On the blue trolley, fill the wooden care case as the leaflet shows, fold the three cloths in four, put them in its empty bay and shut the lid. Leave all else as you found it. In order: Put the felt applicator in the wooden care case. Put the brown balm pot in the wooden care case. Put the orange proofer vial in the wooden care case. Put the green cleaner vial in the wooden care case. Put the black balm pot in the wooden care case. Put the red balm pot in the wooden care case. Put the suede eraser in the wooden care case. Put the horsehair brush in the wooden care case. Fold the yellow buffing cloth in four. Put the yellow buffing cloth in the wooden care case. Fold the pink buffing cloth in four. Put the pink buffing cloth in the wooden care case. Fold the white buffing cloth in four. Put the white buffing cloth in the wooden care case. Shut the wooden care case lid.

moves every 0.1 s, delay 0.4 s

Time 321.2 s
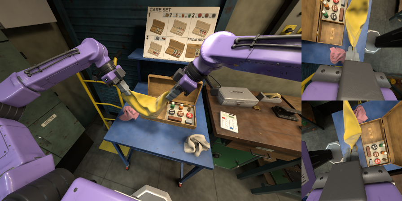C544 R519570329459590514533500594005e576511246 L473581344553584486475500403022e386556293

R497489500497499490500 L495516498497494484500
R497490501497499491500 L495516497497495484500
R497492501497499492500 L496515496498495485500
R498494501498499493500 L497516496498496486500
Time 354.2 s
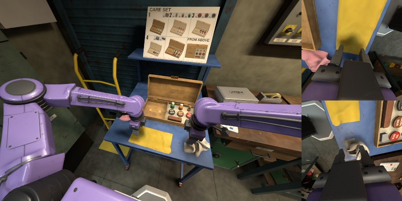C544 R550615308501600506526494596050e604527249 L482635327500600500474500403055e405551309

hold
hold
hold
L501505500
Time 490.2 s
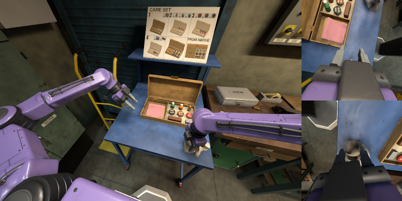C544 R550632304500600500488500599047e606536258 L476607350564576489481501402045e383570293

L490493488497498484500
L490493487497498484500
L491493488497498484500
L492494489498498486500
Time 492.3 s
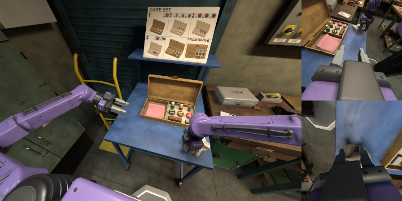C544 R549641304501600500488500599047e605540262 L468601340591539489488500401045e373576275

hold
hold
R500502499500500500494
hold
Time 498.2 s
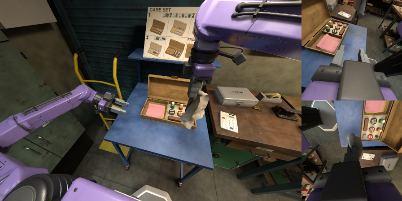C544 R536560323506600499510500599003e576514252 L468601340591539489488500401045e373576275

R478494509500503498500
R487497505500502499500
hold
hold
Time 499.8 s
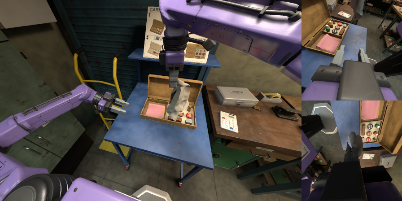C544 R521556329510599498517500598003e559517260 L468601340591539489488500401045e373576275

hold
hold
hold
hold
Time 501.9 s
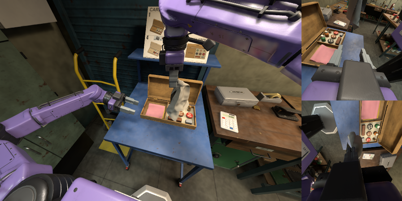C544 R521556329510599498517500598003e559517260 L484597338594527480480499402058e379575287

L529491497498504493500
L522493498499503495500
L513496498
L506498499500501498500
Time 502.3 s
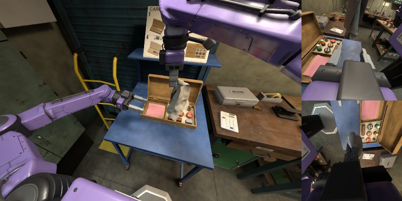C544 R521555329510599498517500598003e559517260 L496593337595517474474500403062e384575295

hold
hold
hold
hold
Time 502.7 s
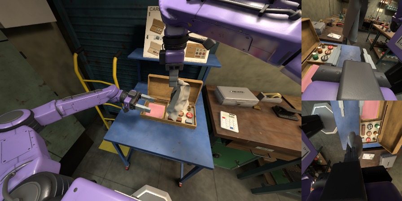C544 R521555329510599498517500598003e559517260 L503591337595511471471500404062e387575298

hold
R500499499500499500500
R500499499500498500500
R500498499500496500500 L500501500499500499500
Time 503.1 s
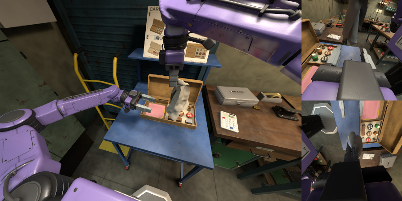C544 R521555329510599498517500598003e559517260 L503591336595510471470500404062e387576299

R500497499500493500500 L499502500499500498500
R500496498500490500500 L499503499499500497500
R500496497500488500500 L499503499499500496497
R500495496500485500500 L499504499499500495500
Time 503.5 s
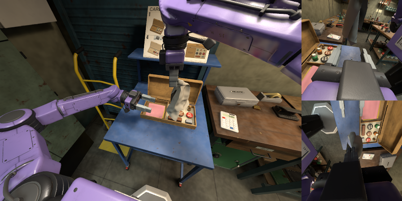C544 R521555328510599498516500599003e559516260 L503591336595510471470500404062e387576299

R500494496500483500500 L498504499498501495500
R499493496500481500500 L498504499498501495500
R499493496500481500500 L498505498498501494500
R499493496500480500500 L498505498498501494500
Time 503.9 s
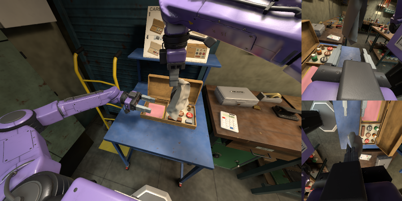C544 R521554328511599499505500600003e560516259 L502592336595506470470500404059e387577298

R500493496500480500500 L498505498498500494497
R499493496500480500500 L498505498498500494500
R500493496500480500500 L498505499498500494500
R499493495500481500500 L498505499498501494500
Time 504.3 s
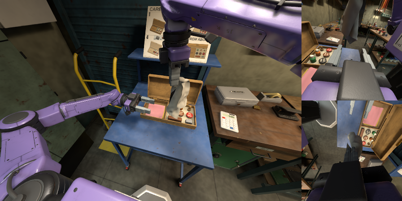C544 R521552327510599502483500599003e563516259 L502593336595500470470500405059e387579299

R499493495500480500500e511500502 L498505499498501494500
R499493496500481500500 L498505498498501494500
R499493496500480500500 L498505498498501495500
R500493496500480500500 L498505498498501495500
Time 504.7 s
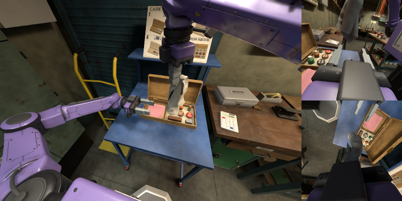C544 R520549325510599504460500592003e565516259 L501595336595492469469500405056e387581299

R499494495500480500500 L498505499498501495497
R499493496500481500500 L498504499498500494500
R499493496500481500500 L498505499498500494500
R499493496500480500500 L498505498498501494500
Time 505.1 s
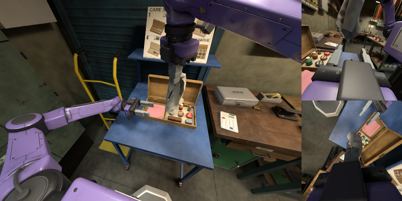C544 R520548324508599506441500580003e568517259 L500597335594485468468500405056e388583299

R499493495500480500500 L498505499498501494500
R499493495500480500500 L498505499498501494500
R500493496500481500500 L498504499498500494497
R499493496500481500500 L498504498498500494500
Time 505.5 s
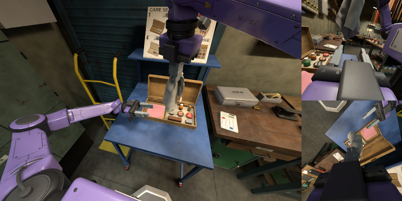C544 R520545322507599508424500565003e570517260 L500599335592478469468500405053e389585300

R499493495500481500500e506505505 L498504498499501494500
R499494495500482500500 L498505499499501495500
R499495496500484500500 L498504499499501496500
R500495497500487500500 L498504499498500496500
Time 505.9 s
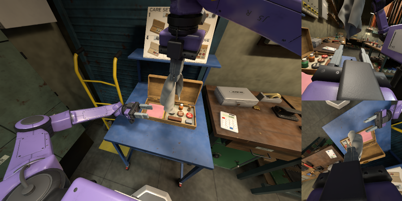C544 R519543321505599510411500546003e572518260 L499601334590471468467500406050e390587300

R499496498500489500500
R499497498500492500500 L499502499499500498500
hold
R500499499500498500500
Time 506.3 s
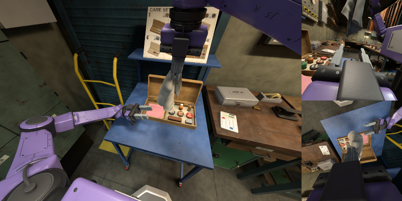C544 R519541320503599510404500527003e574520261 L498602334588465468466500406050e391589301

hold
hold
hold
hold
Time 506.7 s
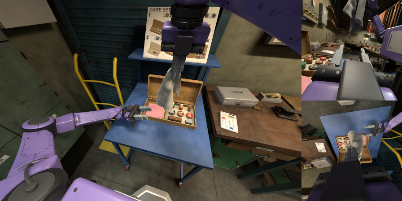C544 R519540319502599511402500518003e574520262 L498603334587463468466500406050e391590301

hold
hold
hold
hold
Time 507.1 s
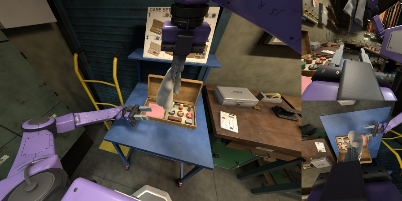C544 R519540319502599511402500518003e574520262 L498603334587463468466500406050e391590301

hold
hold
hold
hold
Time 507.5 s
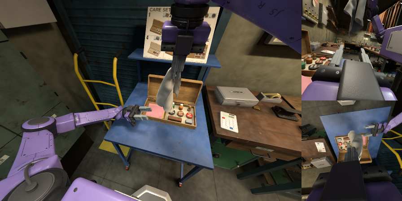C544 R519540319502599511402500518003e574520262 L498603334587463468466500406050e391590301

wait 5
L499499499
R500501501500502500500 L499498499500499501500
R500502501500504500500 L499497498501498503500
R500502501500507500500 L499496497501497504500
R500503501500510500500 L498496496502497505500
R501504502500512500500 L498496496502497505500
R501505503500515500500 L497496496502497506500
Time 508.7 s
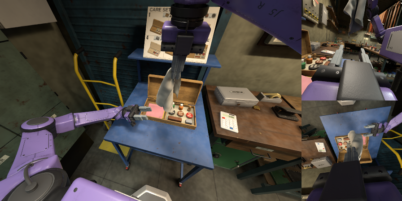C544 R519540319502599510402500520003e574520262 L497602333588464469467500406050e390589300

R501505504500517500500 L498496496501497506500
R500506504500519500500 L498495497501497506500
R500506504500521500500 L498495496501497505500
R500507504500521500500 L497495496502497505500
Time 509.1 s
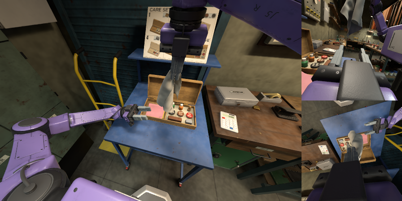C544 R519542320503599510405500532003e573519261 L497601332591470472470500405050e387586298

R500507504500522500500 L497496496502497505500
R501507504500522500500e494499500 L498496496502497505500
R501507504500522500500 L498496496501496505500
R500507504500521500500 L499495497501496505500
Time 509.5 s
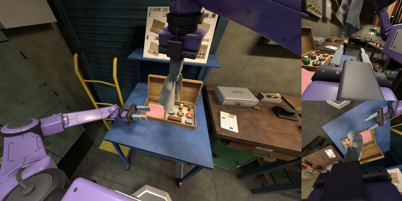C544 R519544321506599509415500553003e571518260 L496599331594476475474499403050e384584294

R500507504500521500500 L498495496501496506500
R500506504501521500500 L499495496501497505500
R500507504501522500500 L499495496501497505500
R500507504500522500500 L500495496501497505500
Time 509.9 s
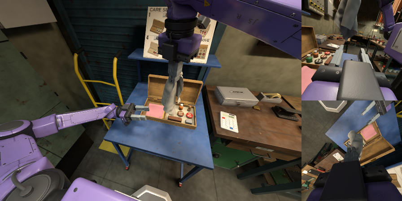C544 R519546323508599507432500573003e568517259 L495598330596482478478500402050e381582290

R501507504500522500500 L500495496501496505500
R500507504500521500500 L501495496501496505500
R500507504500521500500 L501495495501496505500
R500507504500521500500 L501495495501496505500
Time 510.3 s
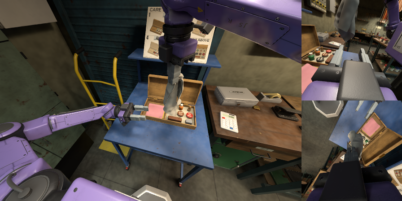C544 R519549324509599505452500588003e565516259 L495596329598489482482499402050e379580287

R500507504500521500500 L502495495501495504497
R500507504500522500500 L502495495501495504500
R500506503500522500500 L503494495500495504500
R500507503500522500500 L503494495500495504500
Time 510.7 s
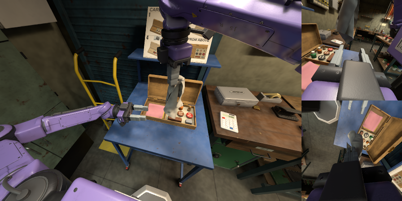C544 R519551326510599502475500597003e562516259 L495595327599495487486500401050e377579284

R500507504500521500500e494502503 L503494495500495504500
R500507504500521500500e495502503 L503494495500495504500
R500507504500521500500e494502503 L503494495500495504500
R500507504500521500500e493502502 L503494495500495504500
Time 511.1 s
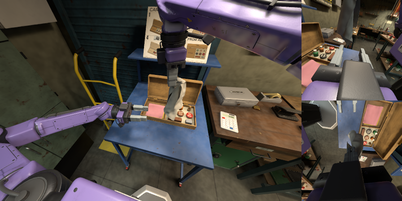C544 R519553327511599500501500600003e559516258 L496593325600499492492500400050e375578280

R500506504500520500500 L503494495501495504500
R499506503501518500500 L504495494501496504500
R500505503501516500500 L504495495500496504500
R500504502500513500500 L503496496500496504500
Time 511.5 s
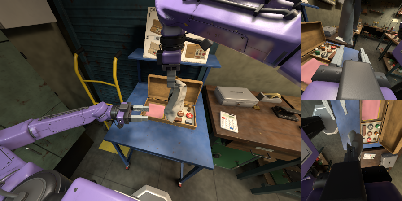C544 R519556328510599497525500597003e557517259 L497591324600504498498499400047e374577277

R500503502500510500500 L502496496500497503500
R500502501500507500500
R500502501500505500500
hold
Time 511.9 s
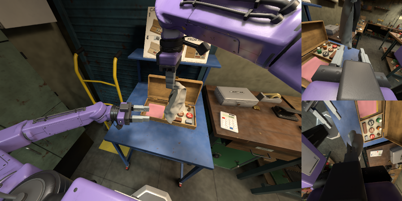C544 R519558329509599496544500590003e555517260 L498590322600509503503500400047e373576275

hold
hold
hold
hold
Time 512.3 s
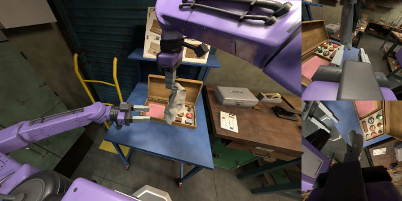C544 R519558330509599495550500587003e554517260 L498589322599510505505500400047e373576274

L502499501500502500497
L504498502500504499495
L506496503500508499500
L508495504500511498497
L509494506500513498500
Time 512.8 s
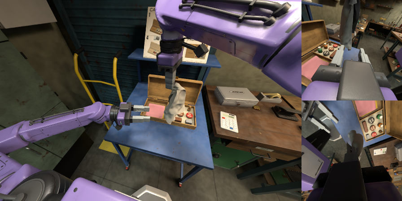C544 R519558330509599495550500587003e554517260 L498589322599510504504500400046e373576275

L510494506500514498497
L510494506499514498500
L511494505499514498497
L512495504499514498500e519505528
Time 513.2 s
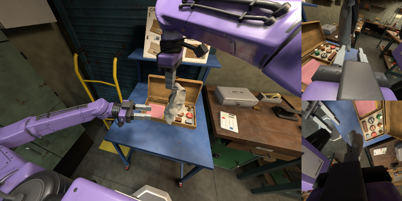C544 R519558330509599495550500587003e554517260 L501587323599508493493500400039e376576281

L514495502500514498496
L515496501500514499500
L517495501500514499497
L518495500500514499500
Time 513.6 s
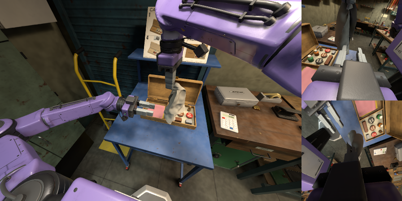C544 R519558330509599495550500587003e554517260 L504585325597506477477500403033e381577291

L519496499500514499500
L517496499499511499500
L514497498499509499500
hold
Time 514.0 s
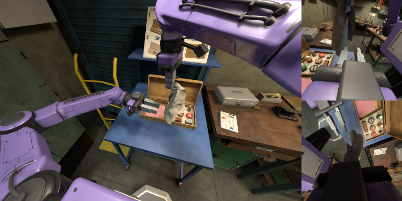C544 R519558330509599495550500587003e554517260 L510584325592505461461500408026e389578301

L503499499500502500497
L501500500
hold
hold
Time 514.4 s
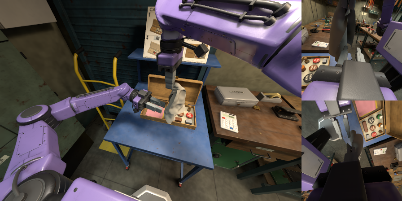C544 R519558330509599495550500587003e554517260 L515583325587503450450500413026e396579307

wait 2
L501500498500500500495
L502500495
L504500494
L506500493
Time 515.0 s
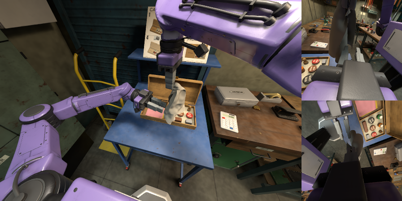C544 R519558330509599495550500587003e554517260 L515583325587504450450500413023e396578307

L508500493
L510500492
L512500492
L513500492
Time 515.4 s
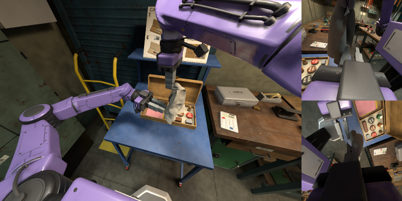C544 R519558330509599495550500587003e554517260 L516583323587504450450500413018e396579307

L514500492
L513501493
L512501493
L509500494
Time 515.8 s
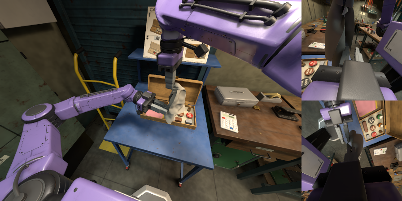C544 R519558330509599495550500587003e554517260 L520583321587504450450500413018e398579309

L506500496
hold
L502500499
hold
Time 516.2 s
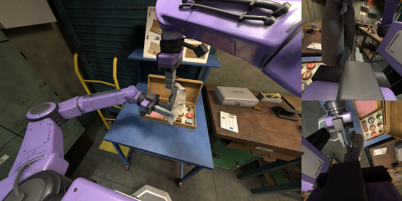C544 R519558330509599495550500587003e554517260 L524583318587504450450500413018e400579310

hold
hold
hold
hold
